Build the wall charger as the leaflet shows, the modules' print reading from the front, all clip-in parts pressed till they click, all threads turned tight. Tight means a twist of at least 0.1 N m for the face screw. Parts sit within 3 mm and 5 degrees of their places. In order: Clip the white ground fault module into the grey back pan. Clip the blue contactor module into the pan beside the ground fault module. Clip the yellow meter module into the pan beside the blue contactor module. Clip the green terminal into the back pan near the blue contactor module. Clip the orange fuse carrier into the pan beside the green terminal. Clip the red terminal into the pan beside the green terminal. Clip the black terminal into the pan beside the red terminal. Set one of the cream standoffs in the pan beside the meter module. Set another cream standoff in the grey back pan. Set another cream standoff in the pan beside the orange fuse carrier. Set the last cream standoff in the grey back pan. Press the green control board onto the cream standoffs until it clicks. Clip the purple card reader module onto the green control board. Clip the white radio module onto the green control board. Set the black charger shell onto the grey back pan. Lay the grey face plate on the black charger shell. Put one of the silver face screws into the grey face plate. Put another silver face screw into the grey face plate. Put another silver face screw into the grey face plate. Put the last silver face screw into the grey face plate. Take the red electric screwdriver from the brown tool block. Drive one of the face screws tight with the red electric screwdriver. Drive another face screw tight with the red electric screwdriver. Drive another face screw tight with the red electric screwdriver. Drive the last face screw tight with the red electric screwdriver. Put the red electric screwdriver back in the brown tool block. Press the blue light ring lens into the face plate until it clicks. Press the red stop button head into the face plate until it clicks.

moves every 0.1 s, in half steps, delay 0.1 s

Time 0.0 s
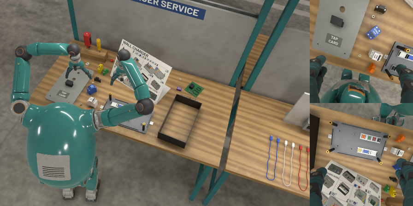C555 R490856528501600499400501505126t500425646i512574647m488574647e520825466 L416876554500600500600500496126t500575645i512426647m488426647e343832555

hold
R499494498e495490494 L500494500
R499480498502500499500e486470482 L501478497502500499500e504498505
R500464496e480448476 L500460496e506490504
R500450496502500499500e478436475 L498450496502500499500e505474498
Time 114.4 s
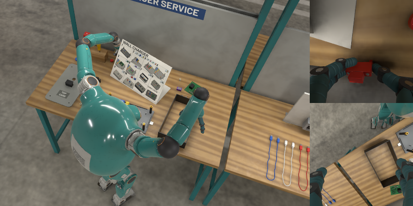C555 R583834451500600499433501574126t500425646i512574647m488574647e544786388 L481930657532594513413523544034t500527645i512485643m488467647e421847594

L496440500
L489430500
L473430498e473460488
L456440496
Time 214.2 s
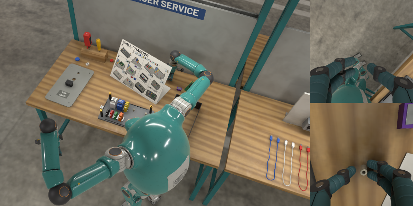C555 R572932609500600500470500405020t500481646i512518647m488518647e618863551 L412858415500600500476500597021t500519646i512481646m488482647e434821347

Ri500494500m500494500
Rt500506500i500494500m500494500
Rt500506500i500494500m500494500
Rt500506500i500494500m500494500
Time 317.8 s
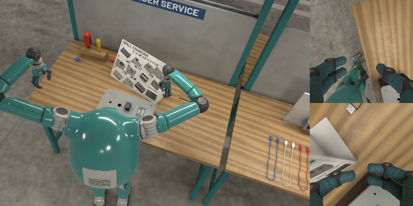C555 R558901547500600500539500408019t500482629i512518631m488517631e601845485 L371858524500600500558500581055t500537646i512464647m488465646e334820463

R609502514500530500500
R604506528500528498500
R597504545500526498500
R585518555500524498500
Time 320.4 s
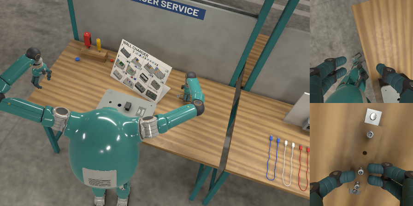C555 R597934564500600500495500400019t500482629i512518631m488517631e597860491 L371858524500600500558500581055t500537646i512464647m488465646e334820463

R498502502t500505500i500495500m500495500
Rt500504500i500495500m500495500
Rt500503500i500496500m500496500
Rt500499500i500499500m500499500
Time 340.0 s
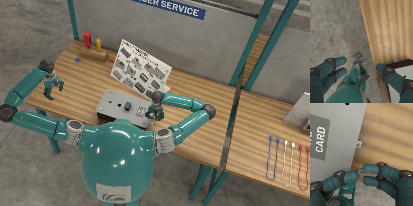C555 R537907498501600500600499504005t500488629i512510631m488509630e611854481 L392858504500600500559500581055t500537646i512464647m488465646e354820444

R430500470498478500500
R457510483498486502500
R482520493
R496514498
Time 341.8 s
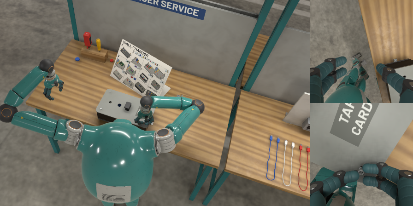C555 R523912493500600500598500519005t500488629i512510631m488509630e598861493 L392858504500600500559500581055t500537646i512464647m488465646e354820444

R500504500
R500504500
hold
hold
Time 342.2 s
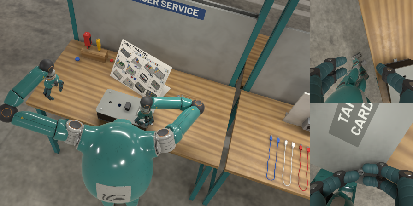C555 R523913493500600500598500519005t500488629i512510631m488509630e598862493 L392858504500600500559500581055t500537646i512464647m488465646e354820444

Rt500500501
hold
Ri500499499
Rt500500499
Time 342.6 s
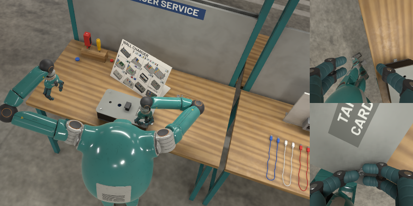C555 R523913493500600500598500519005t500487629i512510631m488509630e598862493 L392858504500600500559500581055t500537646i512464647m488465646e354820444

Ri500501500m500501500
Rt500498499i500503500m500503500
Rt500496500i500504500m500504500
Rt500495500i500505500m500505500
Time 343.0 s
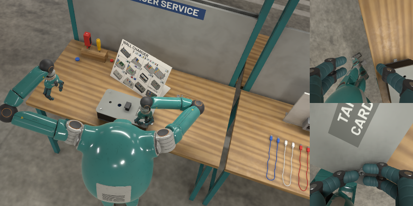C555 R523913493500600500598500519006t500487628i512511631m488510630e598862493 L392858504500600500559500581055t500537646i512464647m488465646e354820444

Ri500506500m500506500
Rt500497501i500504500
Rm500503501
hold
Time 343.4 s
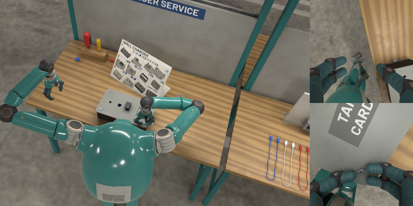C555 R523913493500600500598500519017t500482629i512517631m488516630e598862493 L392858504500600500559500581055t500537646i512464647m488465646e354820444

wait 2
R500496500
R500480500
R502462504e500466504
R517448519500508500500
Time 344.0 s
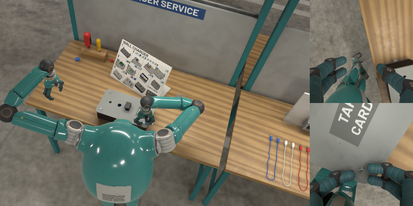C555 R523911493500600500598500519019t500481630i512517631m488517631e598861493 L392858504500600500559500581055t500537646i512464647m488465646e354820444

R534446538500518500500
R554470559500530500500
R569500574500538500500
R573516580500544500500
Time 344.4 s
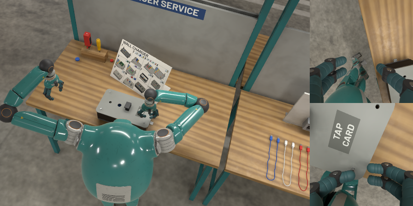C555 R530902501500600500600500506019t500481630i512517631m488517631e604853489 L392858504500600500559500581055t500537646i512464647m488465646e354820444

R573518582502550500500
R573520580502554498500
R571520580500556498500
R571520580502556500500
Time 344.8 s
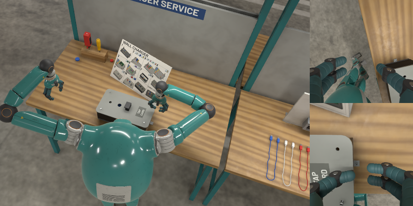C555 R546906518500600500595500469019t500481630i512517631m488517631e611853481 L392858504500600500559500581055t500537646i512464647m488465646e354820444

R571520580502556500500
R573520580502558498500
R571520578500556498500
R571520578500554500500
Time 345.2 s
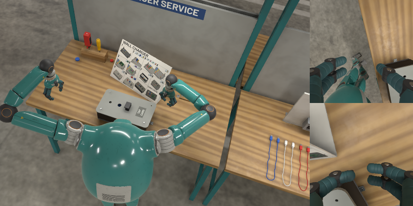C555 R562910536500600500573500432019t500481630i512517631m488517631e612854480 L392858504500600500559500581055t500537646i512464647m488465646e354820444

R571518580502552500500
R571518580502548498500
R569520578502542498500
R562524570502534500500
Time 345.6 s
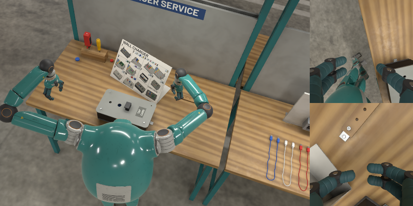C555 R578914554500600499541499409019t500481630i512517631m488517631e607857485 L392857504500600500559500581055t500537646i512464647m488465646e354820444

R550524557502524500500
R530526534502514498500
R511526511
R502516502
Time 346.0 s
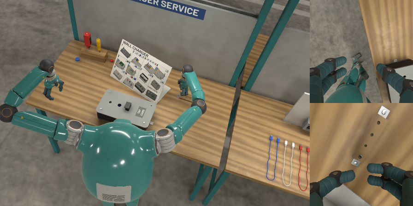C555 R589920566500600500522500402019t500481630i512517631m488517631e600859492 L392858504500600500559500581055t500537646i512464647m488465646e354820444

hold
hold
R498502500
hold
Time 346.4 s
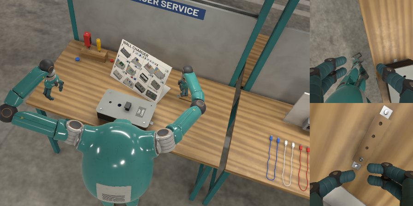C555 R589922566501600500522500402019t500481630i512517631m488517631e600860492 L392858504500600500559500581055t500537646i512464647m488465646e354820444

hold
R502514500
R504530502
R502544502500502502500
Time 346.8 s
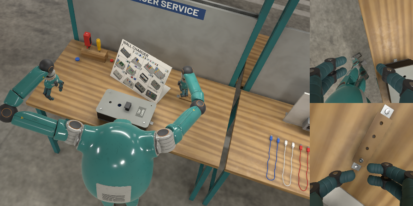C555 R590924566501600500522500402019t500481630i512517631m488517631e599861492 L392858504500600500559500581055t500537646i512464647m488465646e354820444

R500548502
R502542500500500500500
R500528498
R500512500
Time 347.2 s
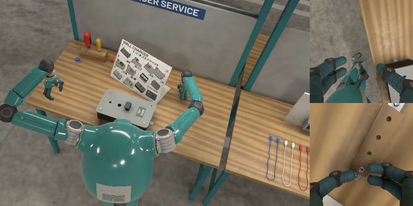C555 R590933566500600500521500402019t500481630i512517631m488517631e598865493 L392858504500600500559500581055t500537646i512464647m488465646e354820444

hold
R500500500
hold
Rt500506500i500496500m500496500
Ri500495500m500495500
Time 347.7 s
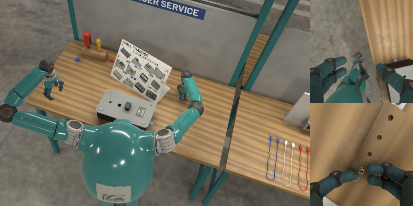C555 R590934566500600500521500402019t500481630i512517631m488517631e597866492 L392858504500600500559500581055t500537646i512464647m488465646e354820444

R502500500t500506500i500495500m500495500
Rt500504500i500495500m500495500
Rt500501500i500499500m500499500
Rt500499499i500499499m500499499
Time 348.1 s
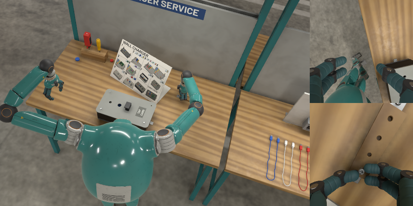C555 R590934566500600500521500402007t500488630i512512631m488512631e598866492 L392858504500600500559500581055t500537646i512464647m488465646e354820444

Rt500499499m500499499
Rt500500499i500498499
hold
Ri500499500
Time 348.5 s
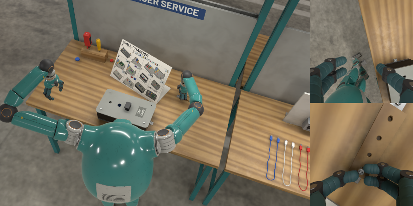C555 R590934566500600500521500402007t500487629i512511630m488511630e598866492 L392858504500600500559500581055t500537646i512464647m488465646e354820444

hold
Rt500501500
hold
hold
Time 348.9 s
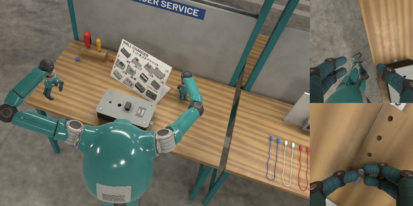C555 R590934566500600500521500402006t500487629i512511630m488511630e598866492 L392858504500600500559500581055t500537646i512464647m488465646e354820444

R500480500i500499500m500499500
R498460496500498500500
R487442481500490500500
R473436458498480500500
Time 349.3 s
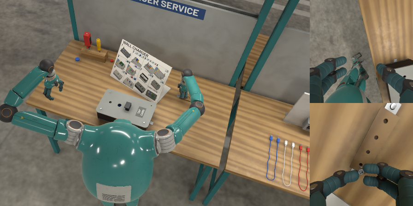C555 R589929565500600500523500403006t500488629i512511630m488510630e599864492 L392858504500600500559500581055t500537646i512464647m488465646e354820444

R462444436500472500500
R451462421500464500500
R445474415498458500500
R439476416498454502500
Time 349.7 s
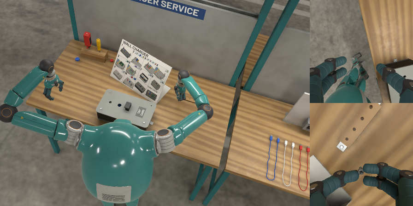C555 R580918551501600501545500411005t500488629i512511630m488510630e609858483 L392858504500600500559500581055t500537646i512464647m488465646e354820444

R429476424498450502500
R420476437498450500500
R411476449498452500500i500498499
R403476462498454502500
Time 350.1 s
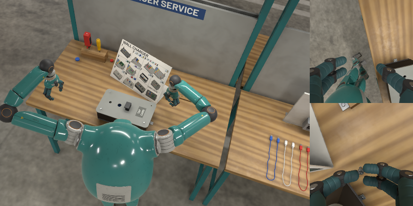C555 R564912535501600500574500433005t500488629i512511630m488510630e613855478 L392858504500600500559500581055t500537646i512464647m488465646e354820444

R402476472498456500500
R400478478498460500500
R409482484500468500500
R425490487500476500500
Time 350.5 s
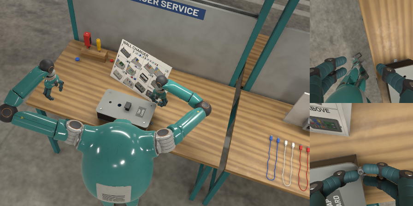C555 R543907529501600500592499460005t500487629i512510630m488510630e606856487 L392858504500600500559500581055t500537646i512464647m488465646e354820444

R453506491500486502500
R482518495
R496514498
hold
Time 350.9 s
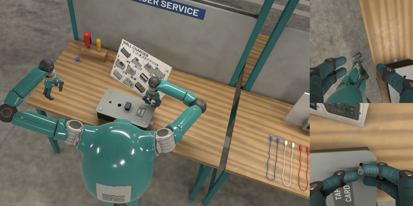C555 R534909527500600500595500468005t500487629i512510630m488510630e600857492 L392858504500600500559500581055t500537646i512464647m488465646e354820444

hold
R500510500
R502516500
R502512500
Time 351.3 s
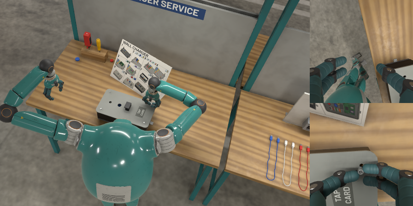C555 R534910527500600500595500468005t500487629i512510630m488510630e600858492 L392858504500600500559500581055t500537646i512464647m488465646e354820444

R502502502500498500500
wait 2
R500500500
R500502500
R500506500
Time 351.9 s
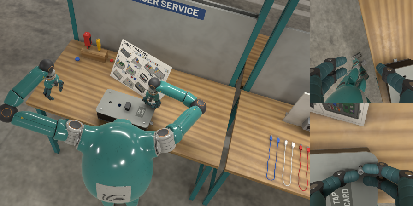C555 R535911527500600500595500468005t500487629i512510630m488510630e600859492 L392858504500600500559500581055t500537646i512464647m488465646e354820444

R500508498
R500508498
R500506500
R498504500
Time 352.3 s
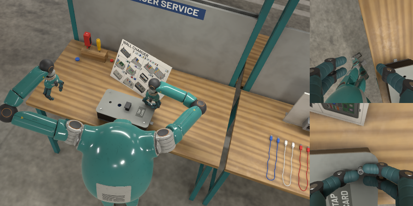C555 R535913527500600500595500468005t500487629i512510630m488510630e600860492 L392858504500600500559500581055t500537646i512464647m488465646e354820444

hold
R500502500
hold
hold
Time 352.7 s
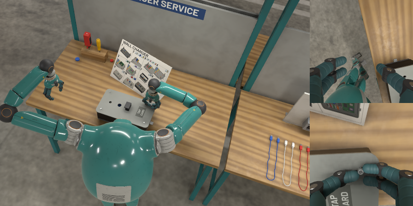C555 R534913527500600500595500469005t500487629i512510630m488510630e600860492 L392858504500600500559500581055t500537646i512464647m488465646e354820444

hold
Ri500499500
Ri500500501
Rt500498500i500502500m500502500
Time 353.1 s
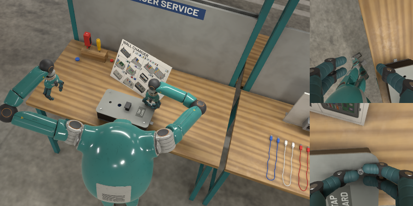C555 R534913527500600500595500469005t500487629i512510630m488510630e600860492 L392858504500600500559500581055t500537646i512464647m488465646e354820444

Rt500497500i500503500m500503500
Rt500496500i500504499m500504500
Rm500504500
Ri500503500
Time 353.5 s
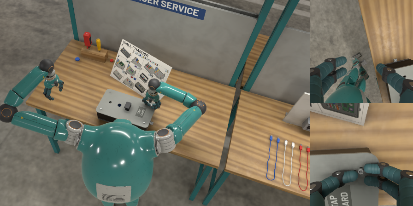C555 R535913527500600500595500468010t500485629i512513630m488512630e600860492 L392858504500600500559500581055t500537646i512464647m488465646e354820444

hold
hold
hold
R500488500e500486502
R500468500
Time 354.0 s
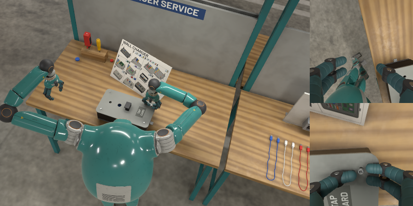C555 R535913527500600500595500468015t500483629i512515630m488515630e600860492 L392858504500600500559500581055t500537646i512464647m488465646e354820444

R500458500
R500462500
R500474500
R500488500
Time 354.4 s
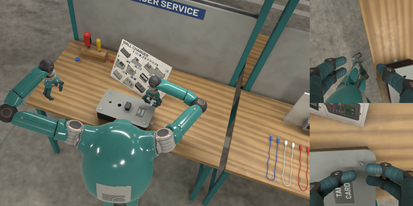C555 R535906527500600500595500468015t500483629i512515630m488515630e600855492 L392858504500600500559500581055t500537646i512464647m488465646e354820444

hold
R500500500
hold
R506496496500502500500 L490502501500496500500t500501500i500499500m500498500
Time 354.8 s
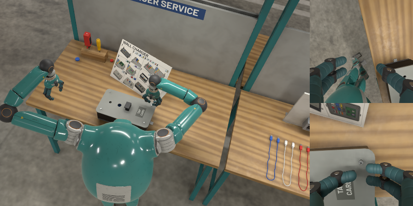C555 R535904527500600500595500468015t500483629i512515630m488515630e600854492 L392858504500600500559500581055t500537646i512464647m488465646e354820444

R517486489500504500500 L474504504500490500500
R535470480500508500500 L452506507500478500500
R552456469500514500500 L428510510500462500500i500499500
R564448462500520500500 L413514511500448500500
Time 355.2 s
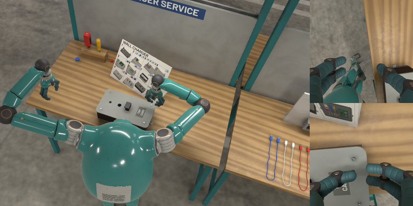C555 R540899524500600500593500464015t500483629i512515630m488515630e604852489 L384859505500600500548500588057t500537646i512464647m488463646e354819440

R570444458498524500500 L405514512500440500500
R572442458498528500500 L409514514500444500500
R570442460500530500500 L421512511500454502500
R570442460500532498500 L438510510500468502500
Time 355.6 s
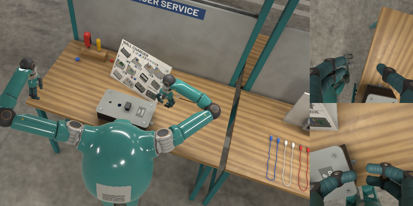C555 R555887515500600500584500446015t500483629i512515630m488515630e615843475 L364862508501600500508500600057t500538646i512464647m488463646e355817435

R572442458498532498500 L460506504500482502500
R572442458498530500500 L478504503500492502500
R570444458500530500500
R570444458500528500500
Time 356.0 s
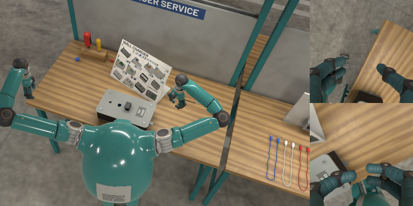C555 R571874505500600500569500428015t500483629i512515630m488515630e623833457 L356863509500600500495500600057t500538646i512463647m488463646e356816435

R570442460498526500500
R566446462498522500500
R558454466500518500500
R544464473500512498500
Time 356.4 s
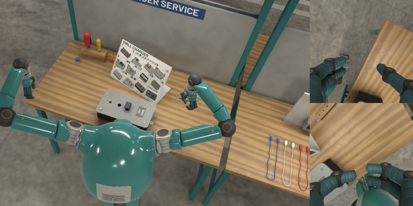C555 R586862497500600500554500416015t500483629i512515630m488515630e624824438 L356863509500600500496500600057t500538646i512463647m488463646e356816435

R529476482500506498500
R516486493 L500500500
hold
R502500500
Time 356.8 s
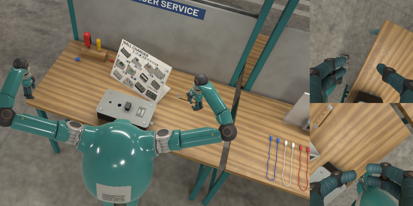C555 R591857493500600500551500414015t500483629i512515630m488515630e623821429 L356863509500600500496500600057t500538646i512463647m488463646e356816435

hold
hold
B500501498
B500504493
B500507487
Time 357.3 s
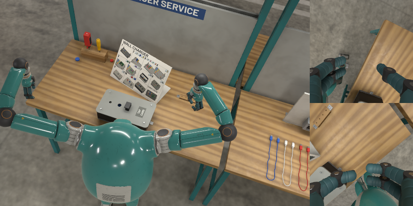C555 R592857493500600500551500414015t500483629i512515630m488515630e623821429 L357863509500600500496500600057t500538646i512463647m488463646e355816435

B501511479
B501515472
B501519465
B501522459
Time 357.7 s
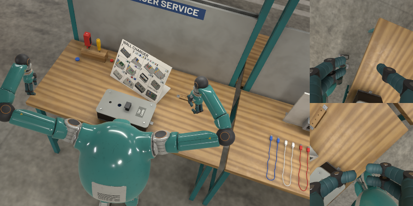C555 R591858487500600500545500411015t500483629i512515630m488515630e619821422 L357863517499600500502500600057t500538646i512463647m488463646e352816444

B502526453
B502528448
B502530444
B502532440
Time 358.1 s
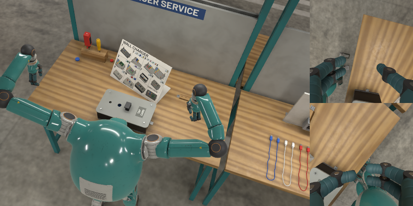C555 R587857474500600500532500405015t500483629i512515630m488515630e606820405 L360863536499600500516500599057t500538646i512463647m488463646e345816465

B503534436
B503536433
R499500503 B503537431
B503537431
